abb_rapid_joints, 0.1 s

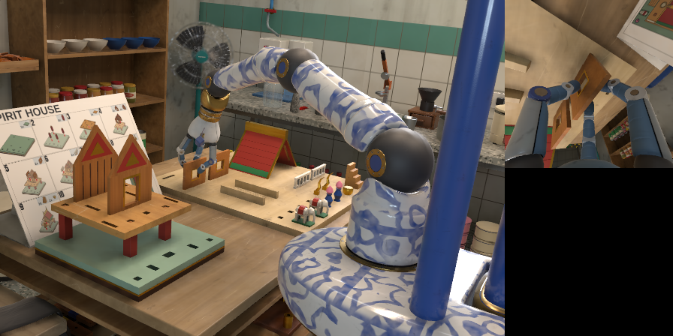R joints 29 66 9 45 -2 54 -24, 708 -273 81, 28 -1 -96, 96 -1 28, 32, tips 0 -24 146, 21 12 147, -21 12 147. Torso joints 592. Base. Camera -197 899 555, 50 -81 -30, -84 -54 8
MoveAbsJ [28.6,66.4,9.2,45.0,-2.1,54.0,-24.5], vmax, fine, tool0;
g_MoveTo 32.0;
Set_thumb [0.0,-23.8,146.5];
Set_index [21.0,12.0,146.6];
Set_middle [-20.7,11.9,146.6];
Set_torso [591.6];
Set_base [0.0,0.0,0.0];

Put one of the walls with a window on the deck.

MoveAbsJ [28.6,66.3,9.2,45.1,-2.1,53.9,-24.5], vmax, fine, tool0;
g_MoveTo 26.4;
Set_thumb [0.0,-19.8,146.5];
Set_index [17.5,10.5,146.6];
Set_middle [-17.7,10.4,146.5];
Set_base [0.0,0.1,0.0];
